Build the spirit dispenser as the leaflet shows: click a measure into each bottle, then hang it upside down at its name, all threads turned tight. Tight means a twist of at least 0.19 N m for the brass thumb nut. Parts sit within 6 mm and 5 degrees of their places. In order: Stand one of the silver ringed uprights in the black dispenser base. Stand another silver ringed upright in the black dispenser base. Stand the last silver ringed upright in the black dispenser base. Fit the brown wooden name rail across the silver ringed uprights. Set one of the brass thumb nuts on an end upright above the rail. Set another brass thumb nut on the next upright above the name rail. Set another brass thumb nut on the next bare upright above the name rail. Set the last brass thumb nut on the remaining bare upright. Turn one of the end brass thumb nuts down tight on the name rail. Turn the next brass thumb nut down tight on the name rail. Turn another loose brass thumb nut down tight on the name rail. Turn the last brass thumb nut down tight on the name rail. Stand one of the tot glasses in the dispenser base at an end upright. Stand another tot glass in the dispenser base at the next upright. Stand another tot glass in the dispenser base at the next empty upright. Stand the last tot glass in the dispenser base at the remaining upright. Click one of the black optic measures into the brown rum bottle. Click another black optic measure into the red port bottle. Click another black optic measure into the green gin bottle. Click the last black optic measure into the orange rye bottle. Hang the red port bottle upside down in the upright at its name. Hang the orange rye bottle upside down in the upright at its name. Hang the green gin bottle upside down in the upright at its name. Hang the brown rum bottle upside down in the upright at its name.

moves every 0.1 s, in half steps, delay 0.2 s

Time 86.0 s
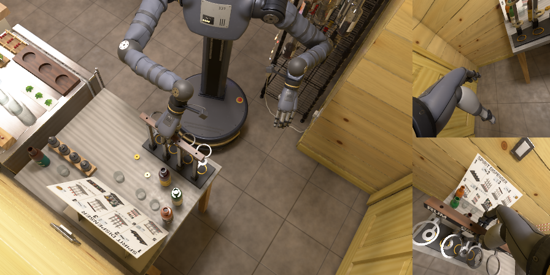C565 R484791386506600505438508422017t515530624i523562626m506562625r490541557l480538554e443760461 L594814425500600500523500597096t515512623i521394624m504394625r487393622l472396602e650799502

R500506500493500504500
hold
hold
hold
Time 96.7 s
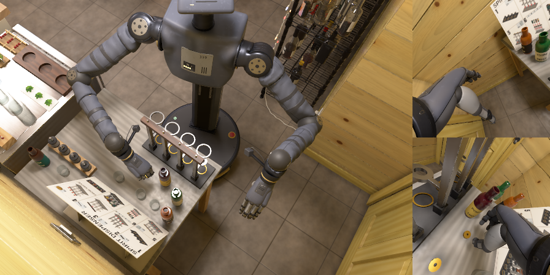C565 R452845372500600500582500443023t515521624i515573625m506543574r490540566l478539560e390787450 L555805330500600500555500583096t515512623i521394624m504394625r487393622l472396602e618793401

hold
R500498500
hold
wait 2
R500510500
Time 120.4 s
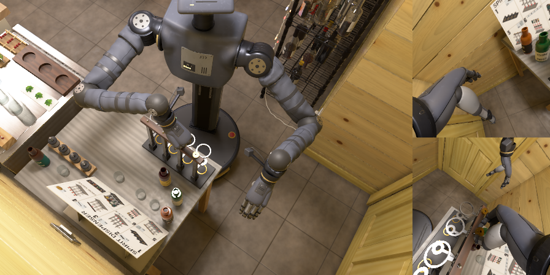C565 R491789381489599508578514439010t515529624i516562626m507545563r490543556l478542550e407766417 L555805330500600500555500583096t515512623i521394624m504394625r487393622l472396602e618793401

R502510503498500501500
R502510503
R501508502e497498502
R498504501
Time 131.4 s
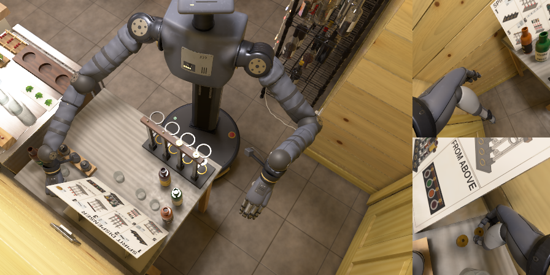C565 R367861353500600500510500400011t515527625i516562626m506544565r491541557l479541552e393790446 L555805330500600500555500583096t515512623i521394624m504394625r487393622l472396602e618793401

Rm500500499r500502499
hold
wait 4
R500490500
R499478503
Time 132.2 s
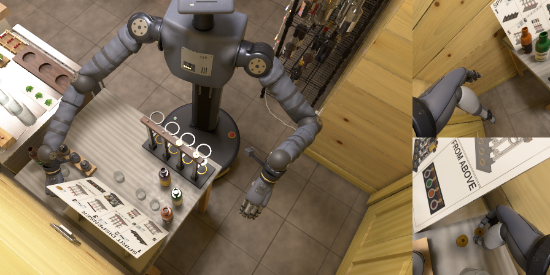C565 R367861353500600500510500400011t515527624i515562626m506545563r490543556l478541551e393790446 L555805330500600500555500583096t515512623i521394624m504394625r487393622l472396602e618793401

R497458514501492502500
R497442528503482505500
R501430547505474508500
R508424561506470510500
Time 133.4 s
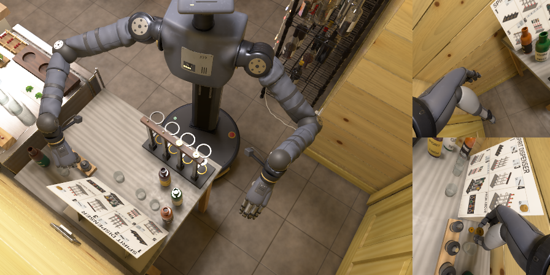C565 R382825376481598507551516415010t516529624i516562626m506545563r490543556l478541551e377772471 L555805330500600500555500583096t515512623i521394624m504394625r487393622l472396602e618793401

R593448512507484500500
R594450509506486498500
R597452507503486498500t501518495i503482494
R597454507503486498500t501516496i503484495e506492461
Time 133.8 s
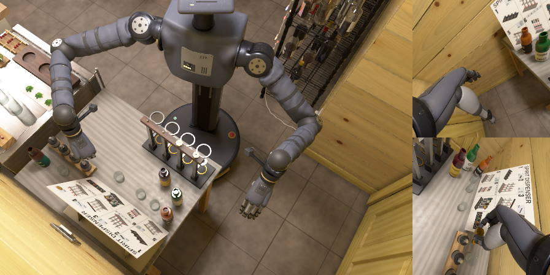C565 R402813380477597509561522424009t516529624i515561625m506545563r490543556l478541551e377769468 L555805330500600500555500583096t515512623i521394624m504394625r487393622l472396602e618793401

R595456508502488496500t500509498i501491497l500501500
R595456508502488496500
R598460509503488493500i501490497
R598462509503488493500
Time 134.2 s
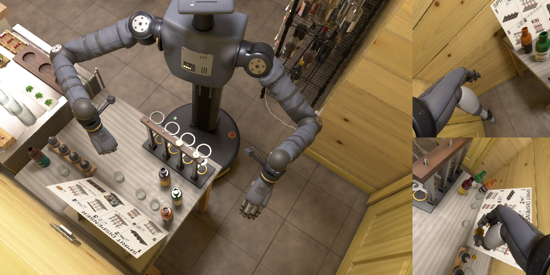C565 R423802382477597508569522431010t515529624i516562626m506545563r490543556l478542551e379768460 L555805330500600500555500583096t515512623i521394624m504394625r487393622l472396602e618793401

R597464511501488494500
R598466516500488493500
R598468520499486491500
R596472524501484490500
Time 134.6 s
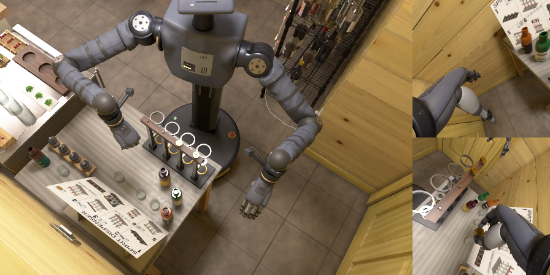C565 R445794384480598508576521439010t515528624i515562626m506545563r490543556l478542551e383768447 L555805330500600500555500583096t515512623i521394624m504394625r487393622l472396602e618793400

R589482529502478492500
R580492532502474492500
R557500526501478494500
R532506517501484497500
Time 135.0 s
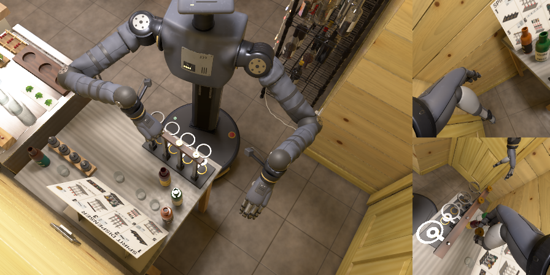C565 R466788390485599506585516449010t515528624i515562626m506545563r490543556l478542551e390768435 L555805330500600500555500583096t515512623i521394624m504394625r487393622l472396602e618793400

R515506509502490499500
hold
hold
hold
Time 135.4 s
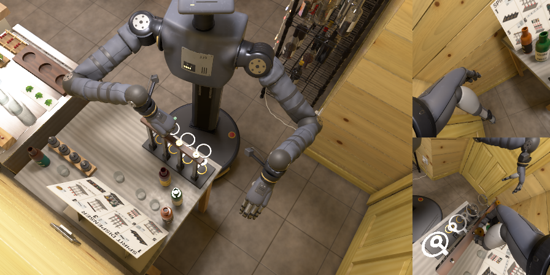C565 R475789394486599505591514461010t515528624i515562626m506545563r490543556l478542551e394770430 L555805330500600500555500583096t515512623i521394624m504394625r487393622l472396602e618793401

hold
R501506502500500496500
R502512503
R499510503499500498500
R498506501
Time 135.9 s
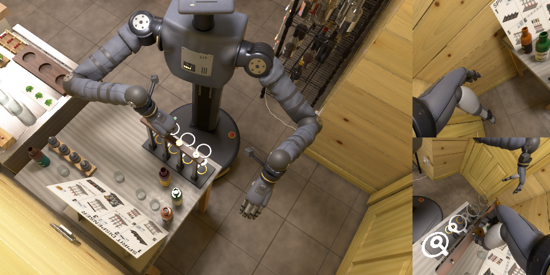C565 R476789394488599505591513461010t515528624i515562626m506545563r490543556l478542551e394770431 L555805330500600500555500583096t515512623i521394624m504394625r487393622l472396602e618793401

R498504501
R498502501
R497502502
hold
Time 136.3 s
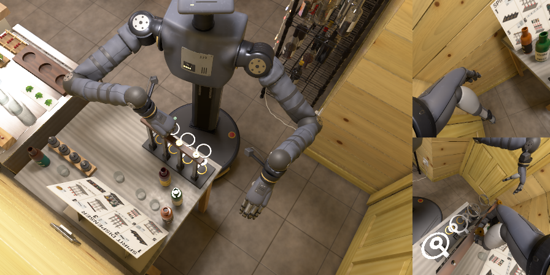C565 R475791394489599505591512461010t515528624i515562626m506545563r490543556l478542551e393772432 L555805330500600500555500583096t515512623i521394624m504394625r487393622l472396602e618793401

R497502502t501511497i502489497
R497502502t501513496i502486496
R497502502t502515496i503484495
R497502502499500498500t502516495i503482494
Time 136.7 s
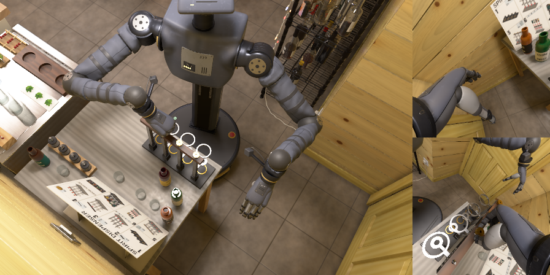C565 R475791394489599505591512461010t515529624i515562626m506545563r490543556l478542551e393772433 L555805330500600500555500583096t515512623i521394624m504394625r487393622l472396602e618793401

R496504500497500492500t502518494i504480492
R496506500496500486500t502520493i503478491
R497510502494500483500e483518537
R498510501492500484500t502520493i502480492e483518537
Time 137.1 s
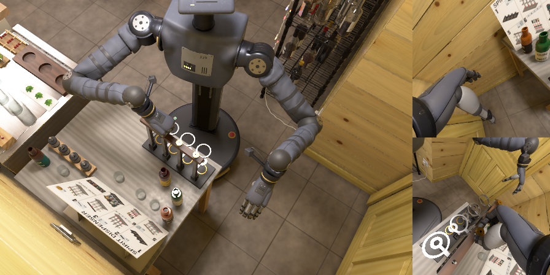C565 R475791395491600503592509461009t515530624i516562626m506545563r490543556l478542551e392773435 L555805330500600500555500583096t515512623i521394624m504394625r487393622l472396602e618793401

R500508500e490510521
Rt501514496i502487496
Rt501508498i501492498
hold
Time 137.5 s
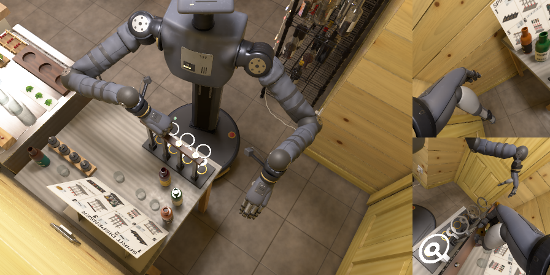C565 R474793395501600499592498461008t515530624i515561625m506545563r490543556l478542551e389776441 L555805330500600500555500583096t515512623i521394624m504394625r487393622l472396602e618793401

hold
hold
Rt500504499i501495499
Rt499500500i500499500
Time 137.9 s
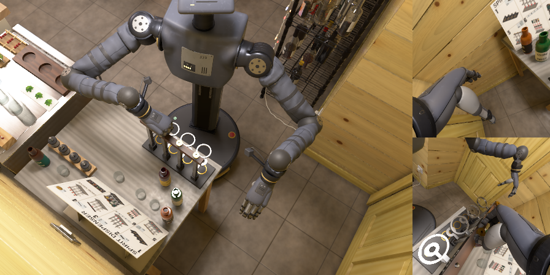C565 R475793395501600499592498461009t516530624i515562626m506545563r490543556l478542551e389776441 L555805330500600500555500583096t515512623i521394624m504394625r487393622l472396602e618793401

Rt500499500i500501500
Rt500497500i499503500
Rt500497500i499504500
Rt500492500i500509500m500500502r500499502l500499501
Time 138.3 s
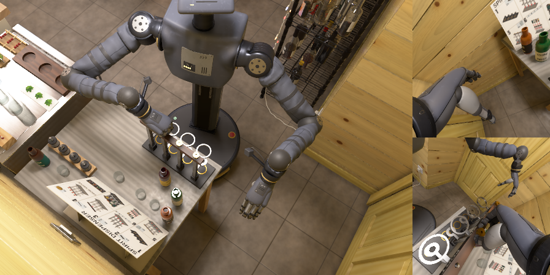C565 R475793394501600499592498461011t515528624i515563626m506545563r490543556l478542551e389776441 L555805330500600500555500583096t515512623i521394624m504394625r487393622l472396602e618793401

Rt500494500i500508499m500497504r500500504l501497503
Rt500496500m500499507r500499504l501498506
Rm500500506r500498507l500499504
Ri500501500m500500506r500498505l500500502
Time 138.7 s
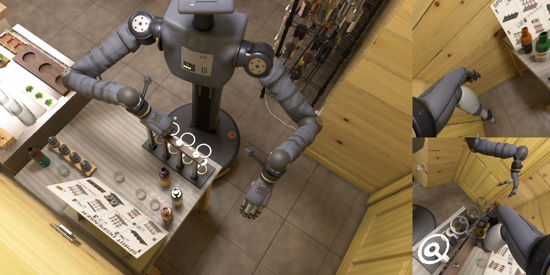C565 R475793395501600499592498461020t515522624i515571626m506544565r490542558l478541552e389776441 L555805330500600500555500583096t515512623i521394624m504394625r487393622l472396602e618793401

Rm500500505r500500503l500500502
Rr500500502
hold
Rl500500502
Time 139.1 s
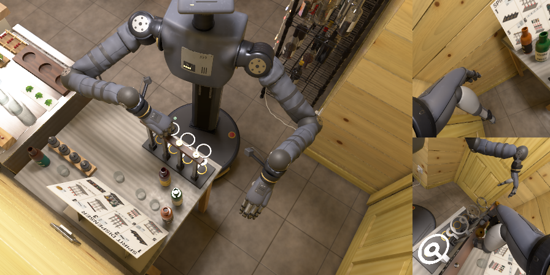C565 R475793395501600499592498461022t515521624i515573625m506543572r490541564l478540556e389776441 L555805330500600500555500583096t515512623i521394624m504394625r487393622l472396602e618793401

Rr500499501
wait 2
R498488501l501499501
R497476499
R488462493499506498500
